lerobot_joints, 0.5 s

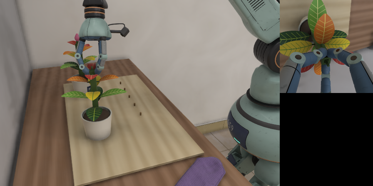R joints 7 28 75 21 72 -81, 563 15 247, 3 32 -95, 38 87 31, 12, tips 0 -7 146, 6 5 146, -24 12 147. Torso joints 278. Base. Camera 496 677 499, -9 -89 -45, -100 10 0
{"j1.pos": 6.8, "j2.pos": 27.7, "j3.pos": 74.7, "j4.pos": 20.7, "j5.pos": 71.8, "j6.pos": -80.7, "grip.pos": 8, "thumb_x.pos": 0.0, "thumb_y.pos": -7.0, "thumb_z.pos": 145.9, "index_x.pos": 5.8, "index_y.pos": 5.5, "index_z.pos": 146.3, "middle_x.pos": -24.1, "middle_y.pos": 12.1, "middle_z.pos": 147.2, "t1.pos": 278.4, "forward.pos": 0.0, "left.pos": 0.0, "turn_left.pos": 0.0}

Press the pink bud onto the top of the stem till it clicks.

{"j1.pos": 6.7, "j2.pos": 27.8, "j3.pos": 74.7, "j4.pos": 20.6, "j5.pos": 71.8, "j6.pos": -80.7, "grip.pos": 13, "thumb_x.pos": 0.0, "thumb_y.pos": -8.9, "thumb_z.pos": 147.3, "index_x.pos": 7.4, "index_y.pos": 3.4, "index_z.pos": 146.6, "middle_x.pos": -31.9, "middle_y.pos": 17.4, "middle_z.pos": 146.2, "t1.pos": 278.3, "forward.pos": 0.0, "left.pos": 0.0, "turn_left.pos": 0.0}
